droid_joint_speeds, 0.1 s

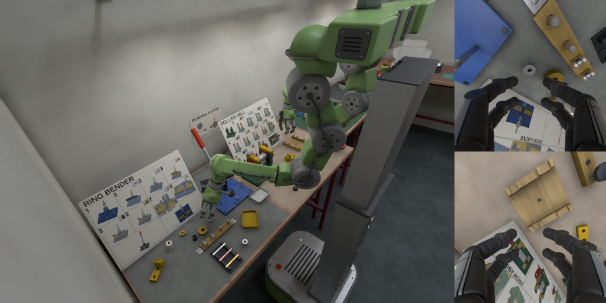R joints 15 -16 39 87 55 -142 -111, 421 -288 110, 0 0 -100, -87 49 0, 39, tips 18 -27 146, 18 27 146, -18 28 147, -18 -27 146. L joints 37 -28 30 98 143 98 67, 345 435 64, 18 29 -94, -70 71 9, 37, tips 18 26 147, 18 -26 146, -18 -26 146, -18 26 147. Torso joints 829. Base. Camera -222 800 841, 60 -55 -58, -71 -70 -7

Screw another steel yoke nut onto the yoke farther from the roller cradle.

[0.00, 0.00, 0.00, 0.00, 0.00, 0.00, 0.00, 0.70, 0.000, 0.000, 0.000, 0.000, 0.000, 0.000, 0.000, 0.000, 0.000, 0.000, 0.000, 0.000, 0.26, 0.25, 0.17, -0.36, 0.09, 0.58, -0.95, 0.70, 0.000, 0.000, 0.000, 0.000, 0.000, 0.000, 0.000, 0.000, 0.000, 0.000, 0.000, 0.000, 0.000, 0.000, 0.000, 0.00]
